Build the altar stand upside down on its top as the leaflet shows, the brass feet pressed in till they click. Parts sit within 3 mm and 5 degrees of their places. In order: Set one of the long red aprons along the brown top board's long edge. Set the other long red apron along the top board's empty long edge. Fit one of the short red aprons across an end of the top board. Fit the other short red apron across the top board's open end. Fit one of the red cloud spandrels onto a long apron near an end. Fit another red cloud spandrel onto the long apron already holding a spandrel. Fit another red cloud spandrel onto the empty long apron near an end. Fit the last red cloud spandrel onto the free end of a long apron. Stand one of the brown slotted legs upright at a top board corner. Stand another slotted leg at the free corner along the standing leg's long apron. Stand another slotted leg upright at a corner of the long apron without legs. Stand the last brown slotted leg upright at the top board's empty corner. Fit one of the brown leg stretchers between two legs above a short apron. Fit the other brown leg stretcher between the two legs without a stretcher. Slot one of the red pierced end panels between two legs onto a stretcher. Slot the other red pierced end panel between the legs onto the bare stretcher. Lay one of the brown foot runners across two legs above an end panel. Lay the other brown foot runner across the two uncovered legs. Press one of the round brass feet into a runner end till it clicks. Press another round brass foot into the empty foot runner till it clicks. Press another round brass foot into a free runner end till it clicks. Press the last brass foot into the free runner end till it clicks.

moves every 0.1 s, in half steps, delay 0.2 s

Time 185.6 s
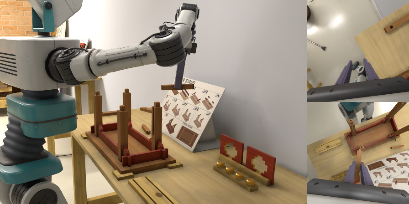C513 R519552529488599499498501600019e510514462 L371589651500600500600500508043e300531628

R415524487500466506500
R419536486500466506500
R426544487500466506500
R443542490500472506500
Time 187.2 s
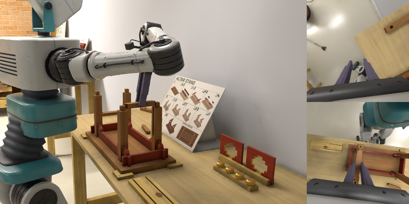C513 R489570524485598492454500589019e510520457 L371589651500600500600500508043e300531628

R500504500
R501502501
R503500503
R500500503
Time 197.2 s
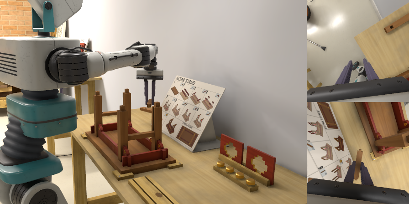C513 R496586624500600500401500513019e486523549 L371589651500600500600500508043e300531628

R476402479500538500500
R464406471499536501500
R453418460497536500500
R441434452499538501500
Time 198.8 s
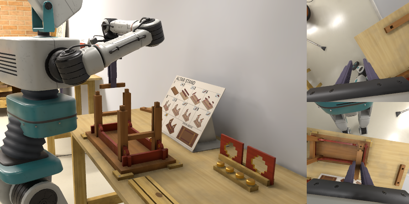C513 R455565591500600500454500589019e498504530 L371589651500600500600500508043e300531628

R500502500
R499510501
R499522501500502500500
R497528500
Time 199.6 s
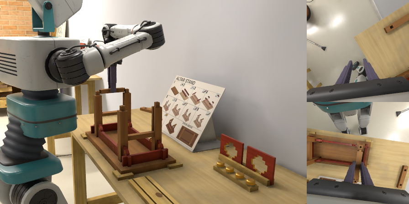C513 R454571591500600500454500589019e499507531 L371589651500600500600500508043e300531628

R500504500
R501502501
hold
hold
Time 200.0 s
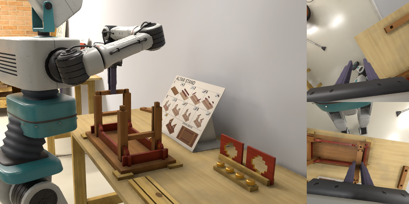C513 R454572591500600500454500589019e499508531 L371589651500600500600500508043e300531628

R499500501
R497500500
R497500497
R500500497
R504500499
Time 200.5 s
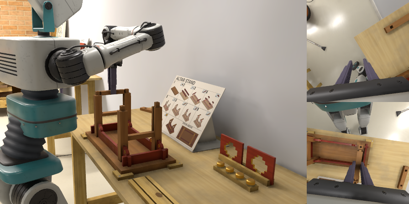C513 R454572591500600500454500589019e499508531 L371589651500600500600500508043e300531628

R503502500
R499504501
R499504501
hold
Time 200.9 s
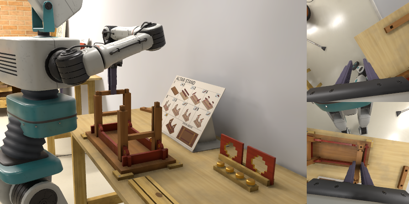C513 R454573590500600500454500589019e499508531 L371589651500600500600500508043e300531628

hold
hold
R500520500
R500540500
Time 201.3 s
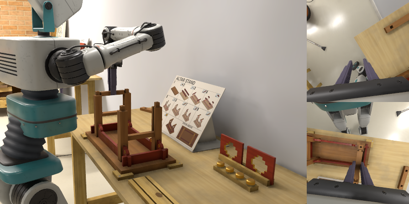C513 R454573591500600500454500589019e499508531 L371589651500600500600500508043e300531628

R500548500
R500546500
R500546500
R500546500
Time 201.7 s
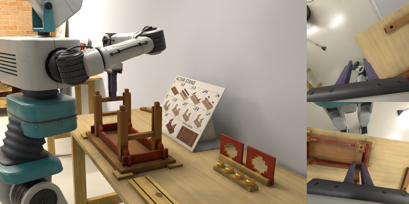C513 R454583591500600499454500589019e500513532 L371589651500600500600500508043e300531628

R500548500
R500546500
R499546499
R500544500
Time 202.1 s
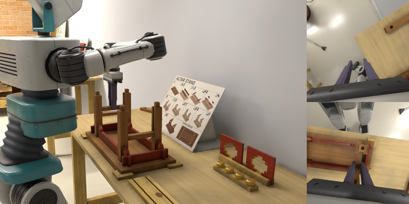C513 R454593591500600499454500589019e501518533 L371589651500600500600500508043e300531628

R500530500
R500514500
R500508500
R500508500
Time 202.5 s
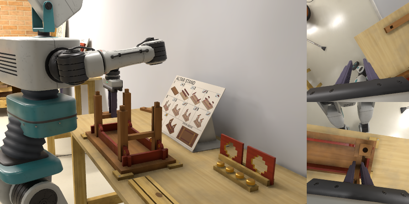C513 R454600591500600500454500589019e501521533 L371589651500600500600500508043e300531628

hold
hold
R500502500500500500514
hold
hold
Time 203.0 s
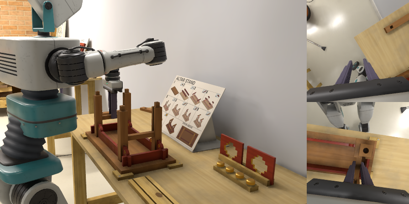C513 R454601591500600500454500589019e501522533 L371589651500600500600500508043e300531628

hold
hold
hold
R500482500
R500460500
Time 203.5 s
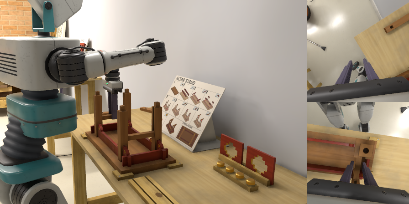C513 R454601591500600500454500589033e501522533 L371589651500600500600500508043e300531628

R500442500
R500430500
R500424500
R500422500500500500493
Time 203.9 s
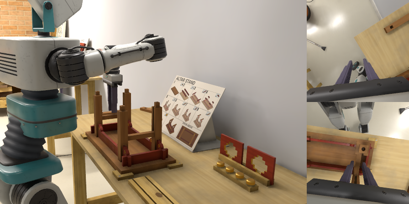C513 R454589591500600500454500589033e501516532 L371589651500600500600500508043e300531628

R500422500
R504426499500502500500
R524442487500510500500
R548462474500518500500
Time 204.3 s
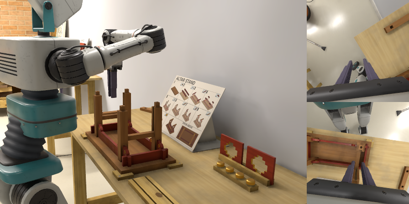C513 R454572590500600500455500589026e500508530 L371589651500600500600500508043e300531628

R570488462499526501500
R586508455497530500500e537502430
R591518452499532499500
R590518450499534499500
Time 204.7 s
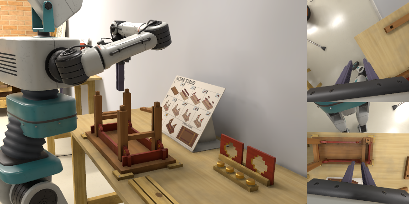C513 R469568583499600500472500596026e506507518 L371589651500600500600500508043e300531628

R590520450500534500500
R591522452500534500500
R591522452499532499500
R588522452499532499500
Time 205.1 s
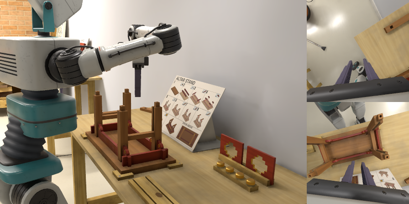C513 R489572572499600501498499600026e513511500 L371589651500600500600500508043e300531628

R590522450499534499500
R590522450499534499500
R591522452499532499500
R588522452500532500500
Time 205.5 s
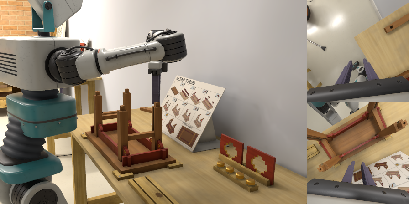C513 R509577561500600500523500597026e515515486 L371589651500600500600500508043e300531628

R588524452500532500500e498510456
R590524450499534499500
R590522453500534497500
R590524453500532497500
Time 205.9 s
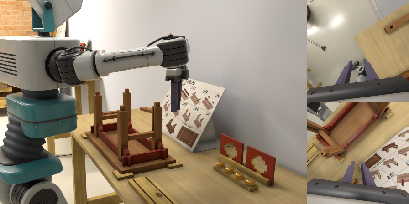C513 R529583550499600500547501588026e515519476 L371589651500600500600500508043e300531628

R591524452499532499500
R590524450499534499500
R588524452501534499500
R588524452501532499500
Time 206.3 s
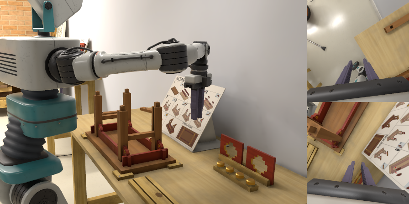C513 R549588539499600500568501573026e515522473 L371589651500600500600500508043e300531628

R590524453500532497500
R587524456499532499500
R572520463499526499500
R550514474500518497500
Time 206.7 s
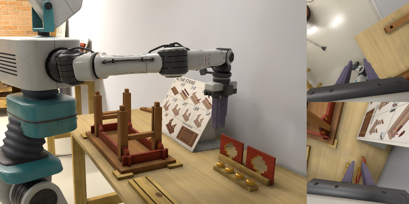C513 R568593529499600500584501554026e516525476 L371589651500600500600500508043e300531628

R525506488500510497500
hold
hold
hold
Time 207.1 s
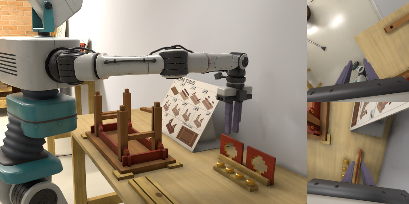C513 R575595525499600500589500546026e516526479 L371589651500600500600500508043e300531628

R504514499
R507530498
R504540501
R501542501
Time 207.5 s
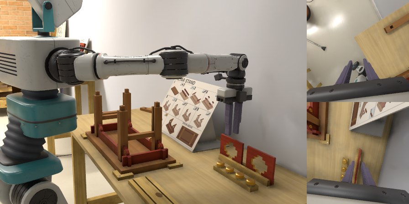C513 R576598525500600500589500546026e516527479 L371589651500600500600500508043e300531628

R500544500
R500540500e501510501
R500524500e501504499
Re501500499
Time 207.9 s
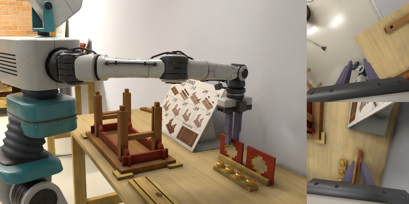C513 R576608525500600500589500546026e516531480 L371589651500600500600500508043e300531628

hold
R501500499500502500474
hold
hold
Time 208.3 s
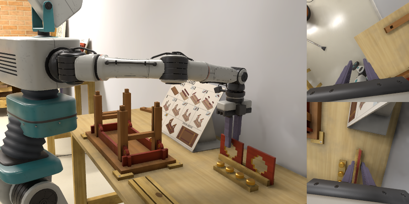C513 R576609525500600500589500546026e516531480 L371589651500600500600500508043e300531628

hold
hold
hold
hold
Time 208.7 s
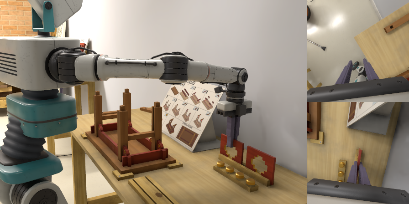C513 R576609525500600500589500546007e516531480 L371589651500600500600500508043e300531628

hold
R500474500
R494448503500498500500
R471434516500486500500
R444434532500474500500
R426438539500468500500
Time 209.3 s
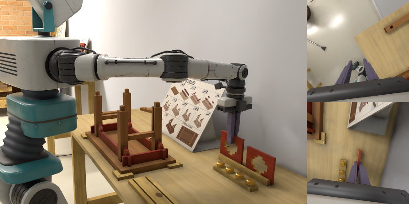C513 R575601525500600500588500547007e516527478 L371589651500600500600500508043e300531628

R417444542499466501500
R413450547499468501500
R412456548500468503500
R412458548500468503500e497480503
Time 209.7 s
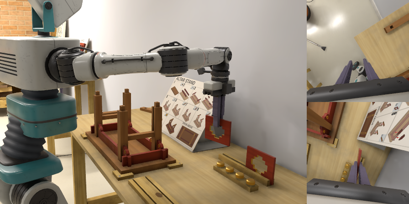C513 R558588534501600500574499567007e515522472 L371589651500600500600500508043e300531628

R412458548500466503500e499476513
R412458548500466503500e499474518
R410460550500468503500e500478525
R409460548499468501500
